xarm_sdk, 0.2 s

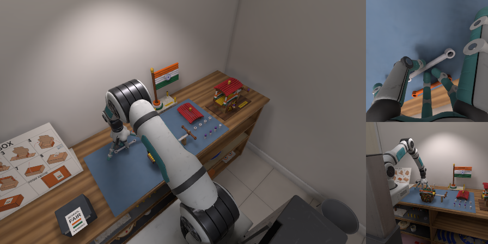R 678 10 29, 0 -1 -100, 100 1 0, 21, tips 0 -18 147, 113 -37 129, 11 15 147, -11 15 147, -113 -37 129. Base. Camera 4 136 887, 51 -43 -74, -65 -76 0
arm.set_servo_cartesian([677.7, 10.0, 29.0, 179.9, 0.3, 90.5])
arm.set_gripper_position(114)
arm.move_thumb(0.0, -18.3, 146.9)
arm.move_index(113.3, -36.8, 128.8)
arm.move_middle(11.2, 15.3, 146.7)
arm.move_ring(-10.9, 15.0, 147.0)
arm.move_little(-112.8, -36.9, 129.2)
base.move(0.0, 0.0, 0.0)

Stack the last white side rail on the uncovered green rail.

arm.set_servo_cartesian([678.0, 10.1, 24.9, 179.7, 0.0, 90.5])
arm.set_gripper_position(57)
arm.move_thumb(0.0, -12.8, 146.9)
arm.move_index(113.6, -36.5, 128.4)
arm.move_middle(8.3, 11.5, 146.6)
arm.move_ring(-8.1, 10.3, 146.9)
arm.move_little(-112.7, -36.7, 130.1)
